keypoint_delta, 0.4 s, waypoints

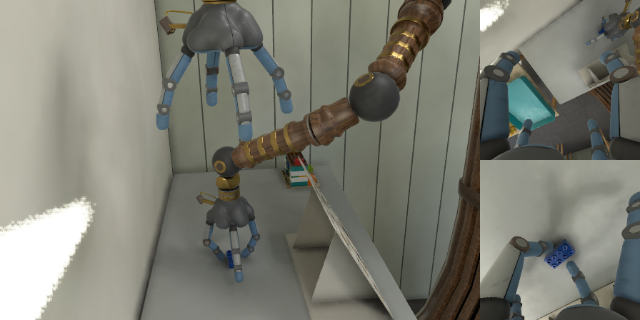R -54 740 1154, 0 100 -1, 99 0 13, 46, tips 0 -32 178, 146 0 158, 0 33 179, -146 0 157. L -33 218 781, 0 100 0, -29 0 96, 195, tips 0 110 179, 110 0 179, 0 -110 179, -110 0 179. Camera 769, -2 37 93, 100 5 0

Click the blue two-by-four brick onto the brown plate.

R500503500504499500495500499t500502501i501500499m500498500r500500500 L500500500
